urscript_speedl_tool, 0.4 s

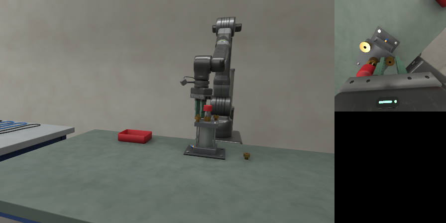R 151 139 914, 0 100 0, -40 0 91, 30. Base. Camera 300, 0 14 99, 100 -3 0

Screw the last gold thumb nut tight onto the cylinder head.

speedl(in_tool([-0.001, -0.003, -0.154, 0.00, 0.00, -0.52]), a=5)
rq_move(185)
set_base([0.000, 0.000, 0.000])
